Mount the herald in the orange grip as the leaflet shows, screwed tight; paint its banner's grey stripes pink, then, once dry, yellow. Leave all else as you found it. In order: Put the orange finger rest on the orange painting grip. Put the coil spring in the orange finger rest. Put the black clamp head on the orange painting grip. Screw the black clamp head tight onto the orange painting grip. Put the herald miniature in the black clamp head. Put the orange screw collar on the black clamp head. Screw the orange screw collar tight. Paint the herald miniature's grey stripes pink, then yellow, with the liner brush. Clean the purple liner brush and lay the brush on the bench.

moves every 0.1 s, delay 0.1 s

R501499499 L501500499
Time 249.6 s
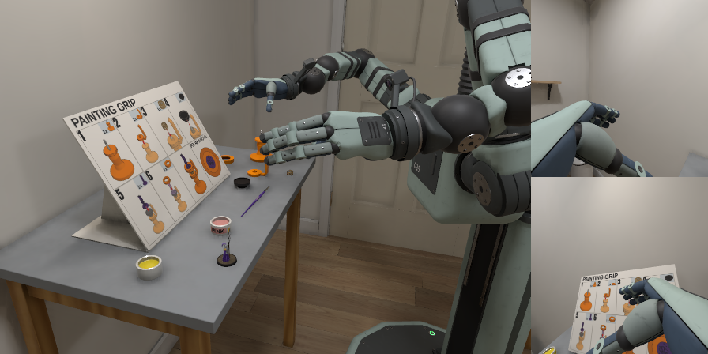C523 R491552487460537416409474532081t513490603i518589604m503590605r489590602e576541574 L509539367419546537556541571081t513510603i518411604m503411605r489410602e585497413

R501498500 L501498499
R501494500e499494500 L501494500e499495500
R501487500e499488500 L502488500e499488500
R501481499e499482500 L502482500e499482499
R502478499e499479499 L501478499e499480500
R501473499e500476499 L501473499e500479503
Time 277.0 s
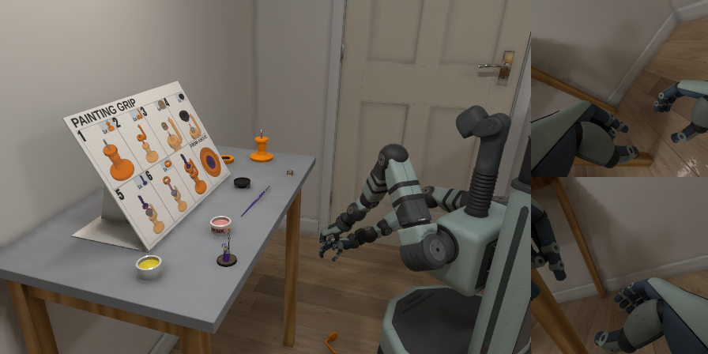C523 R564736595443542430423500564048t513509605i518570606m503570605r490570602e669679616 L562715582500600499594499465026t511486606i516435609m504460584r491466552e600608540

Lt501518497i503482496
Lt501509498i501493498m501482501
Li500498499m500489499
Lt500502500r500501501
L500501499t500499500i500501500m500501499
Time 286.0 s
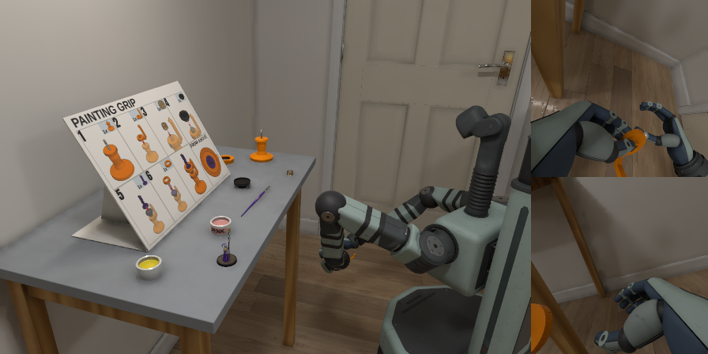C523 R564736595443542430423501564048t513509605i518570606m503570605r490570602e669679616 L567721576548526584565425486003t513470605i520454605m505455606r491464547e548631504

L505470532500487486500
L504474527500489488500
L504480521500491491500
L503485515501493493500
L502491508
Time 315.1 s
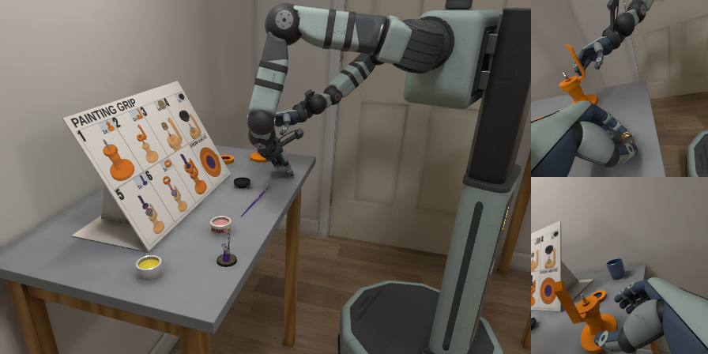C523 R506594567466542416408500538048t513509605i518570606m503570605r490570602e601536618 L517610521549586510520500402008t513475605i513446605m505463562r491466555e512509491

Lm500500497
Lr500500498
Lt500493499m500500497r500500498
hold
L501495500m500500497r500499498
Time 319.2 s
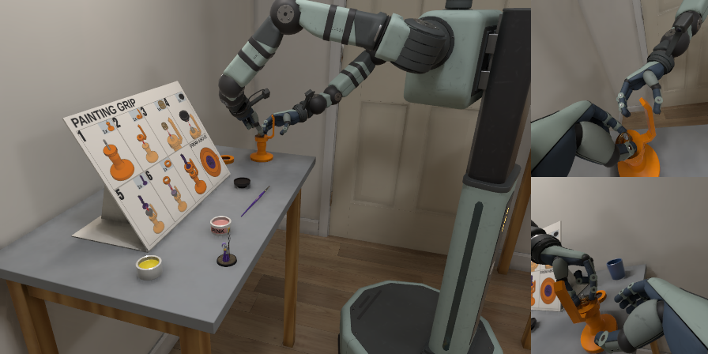C523 R506594567466542416408500538048t513509605i518570606m503570605r490570602e601536618 L496590554549587510520500402006t513473604i513447605m505463555r491464549e515504501

hold
hold
L501500500
L501499500t498494498m500499499
L502499500
L503499500
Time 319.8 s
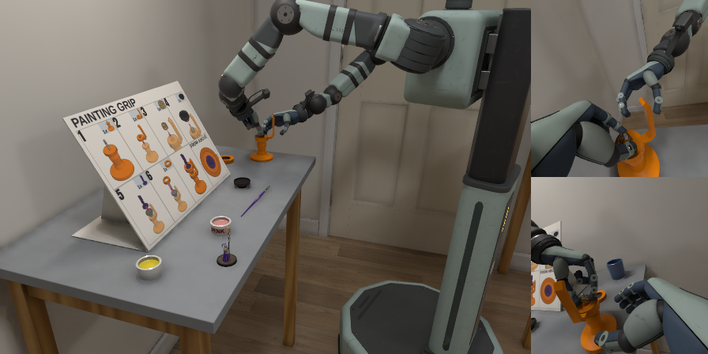C523 R506594567466542416408500538048t513509605i518570606m503570605r490570602e601536618 L496591554549587510520500402006t513474604i513447605m505463554r491464549e515504501

L503500500
L503500500
L503501500
hold
L502501500
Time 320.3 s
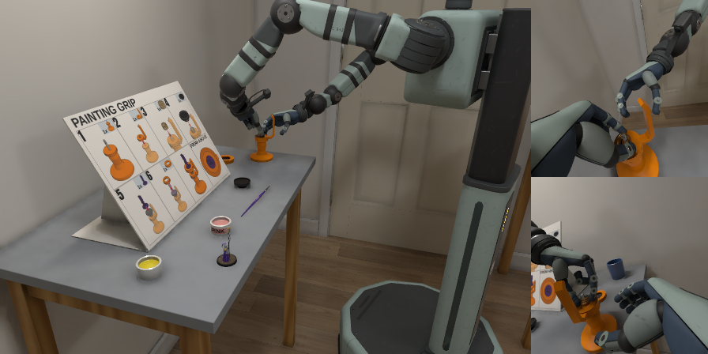C523 R506594567466542416408500538048t513509605i518570606m503570605r490570602e601536618 L496591554549587510520500402006t512473604i513447605m505462554r491464549e515503501

L502501500
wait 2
L502499500
L502498500
L502497499
L502497499
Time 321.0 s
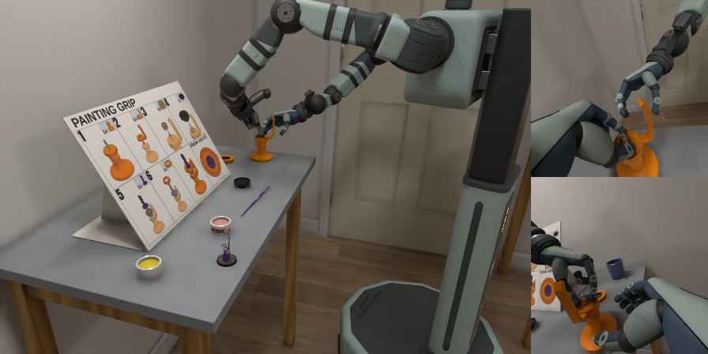C523 R506594567466542416408501538048t513509605i518570606m503570605r490570602e601536618 L496591554549587510520500402006t512473604i513447605m505462554r491464549e515503501

L502497499500501500500
hold
hold
Lt502494499i501507499
hold
L502499501
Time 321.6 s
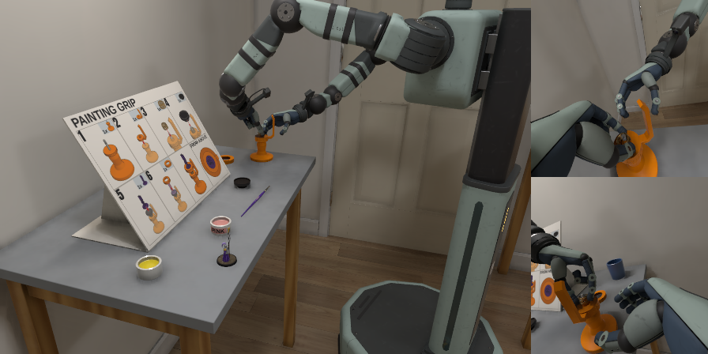C523 R506594567466542416408500538048t513509605i518570606m503570605r490570602e601536618 L496590554549587509519500402006t511473604i513447605m505462554r491464549e515503501

L503499501
hold
hold
L502500500
hold
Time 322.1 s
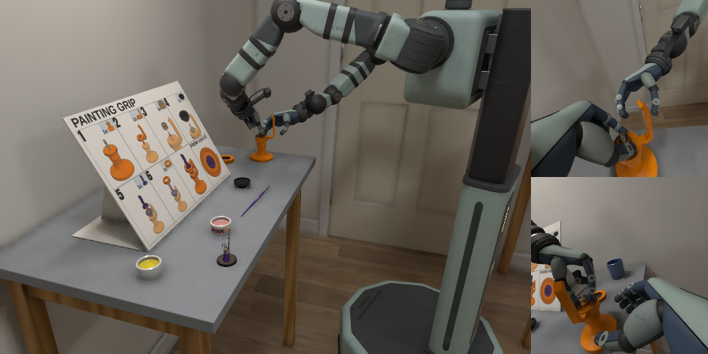C523 R506594567466542416408500538048t513509605i518570606m503570605r490570602e601536618 L497590554549587509519500402006t512473604i513447606m505462554r491464549e515502501

L502501500
L502501500
L502501500
L502501500
hold
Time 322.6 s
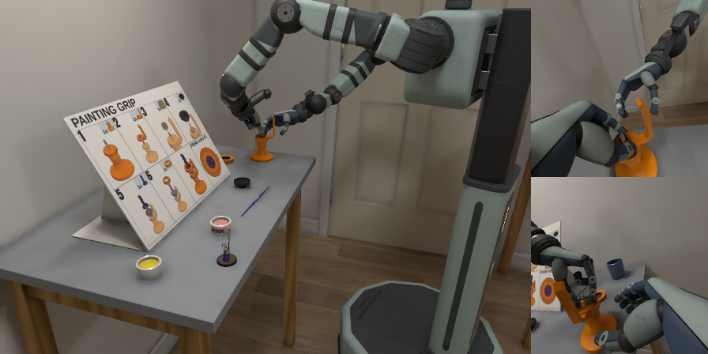C523 R506594567466542416408500538048t513509605i518570606m503570605r490570602e601536618 L497591554549587509519500402006t513473604i513447606m505462554r491464549e515503501

hold
Lt500497499i501503499
Lt500501500i500501500
Li500499500
Lt500501500
Lt500501500i500499500
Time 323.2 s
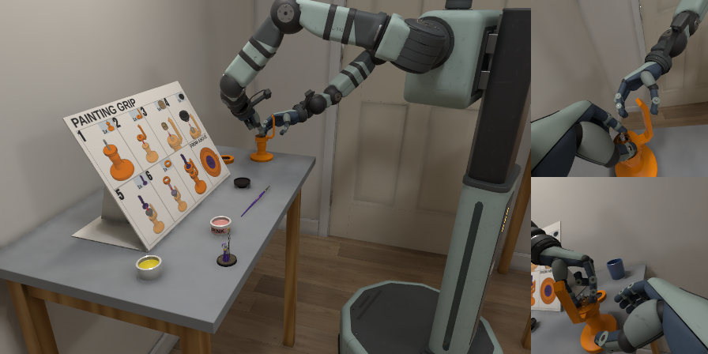C523 R506594567466542416408500538048t513509605i518570606m503570605r490570602e601536618 L497591554549587510519500402007t513474604i513446606m505462554r491464549e515503501

Lt500502500i500498500
Lt500506500i500494500
Lt499511500i499490499m500502503r500501503
Lt499516500i499485499m500500505r500502505
L501499500t499516500i499483499m500500505r500502505
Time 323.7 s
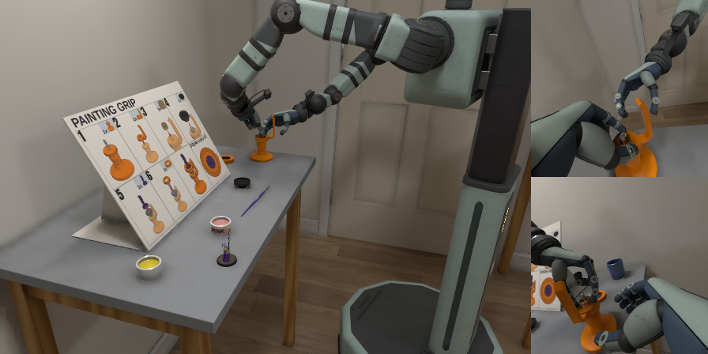C523 R506594567466542416408500538048t513509605i518570606m503570605r490570602e601536618 L497591554549587509519500402014t513479604i513442605m505463554r491464549e515503501

Lt500512500i500487500m500500505r500501504
Lt500509500i500492500m500501504
Lt500505500
Lt500502500m500500502r500500501
hold
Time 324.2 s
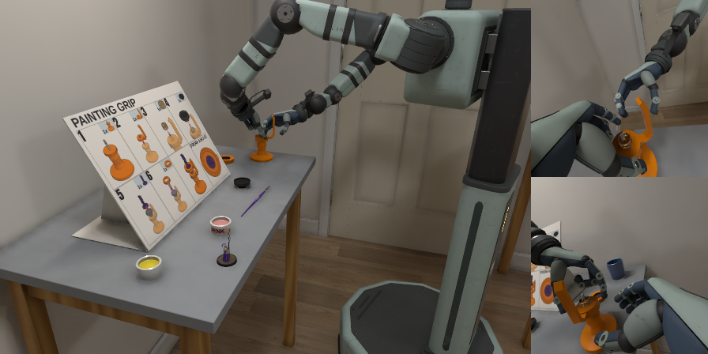C523 R506594567466542416408500538048t513509605i518570606m503570605r490570602e601536618 L497591554549587509519500402040t512497604i512424605m505464561r491466555e515503501

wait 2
L502498500
L501493500
L501484500
L499476499
L498471499
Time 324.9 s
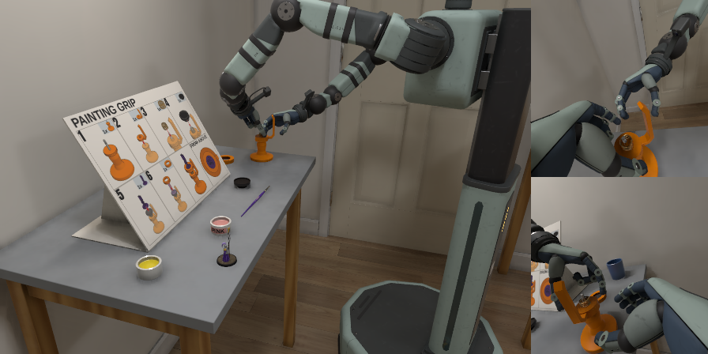C523 R506594567466542416408501538048t513509605i518570606m503570605r490570602e601536618 L497588554549587509519500402041t512497604i512424605m505464562r491466555e516501501

L497472499
L497476500
L498483500
L499492500
hold
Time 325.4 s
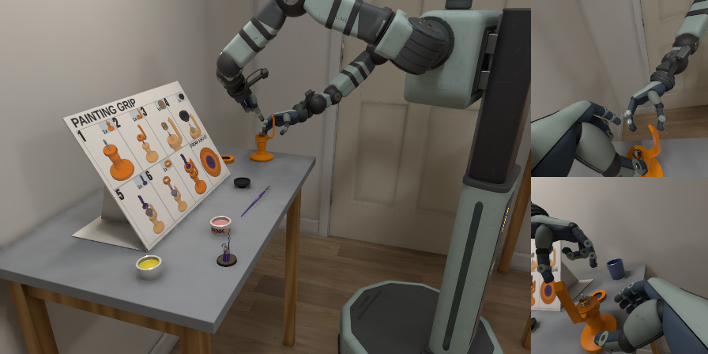C523 R506594567466542416408500538048t513509605i518570606m503570605r490570602e601536618 L495576554549587510519500402041t512497604i512424605m505464562r491466555e517493499

hold
hold
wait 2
L503499499
hold
hold
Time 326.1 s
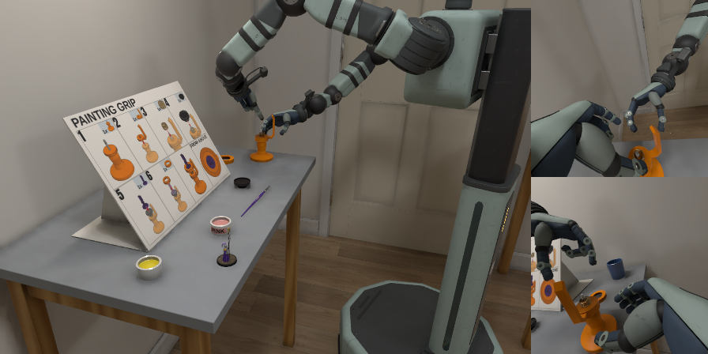C523 R506594567466542416408501538048t513509605i518570606m503570605r490570602e601536618 L494576554549587510519500402041t512497604i512424605m505464562r491466555e517493498

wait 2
Lt500503501i502496501m499499510
Lt500508500i505492500m499488529
Lt500512499i506491500m499469540
Lt501511498i505491499m501451532
Li504494499m501461516
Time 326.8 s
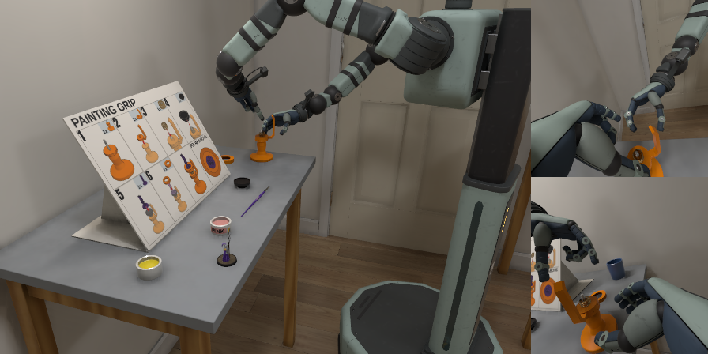C523 R506594567466542416408500538048t513509605i518570606m503570605r490570602e601536618 L495576554549587509519500402055t512504605i516417605m504455590r491466555e518493498

Lm501476502
Lt500501500m500489500
Lm500493500
Lm500496500
R499500498 L501500496500500501500t500492501i500506501m500504499
